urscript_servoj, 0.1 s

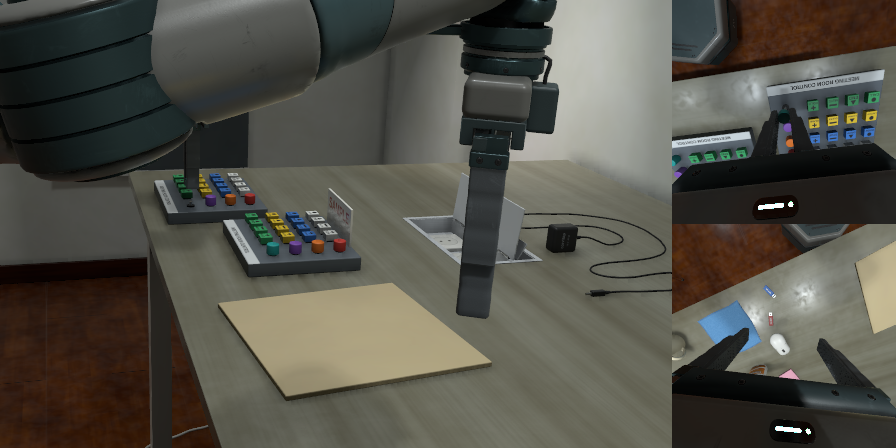R joints 104 44 -87 80 -82 104 -126, 673 -340 283, 0 0 -100, 29 96 0, 128. L joints 71 102 -81 110 91 -79 21, 351 652 80, 0 0 -100, -23 97 0, 21. Torso joints 611. Base. Camera 491 -1001 534, 9 95 -31, 100 -7 5
servoj([1.8168, 0.7670, -1.5259, 1.3948, -1.4299, 1.8093, -2.2028]) # right
rq_move(0) # right
servoj([1.2420, 1.7854, -1.4167, 1.9186, 1.5800, -1.3861, 0.3725]) # left
rq_move(214) # left
set_torso([0.611])
set_base([0.000, 0.000, 0.0000])

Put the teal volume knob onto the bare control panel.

servoj([1.2270, 1.7832, -1.4368, 1.9085, 1.5656, -1.3525, 0.3663]) # left
rq_move(254) # left
set_base([0.000, 0.000, 0.0002])
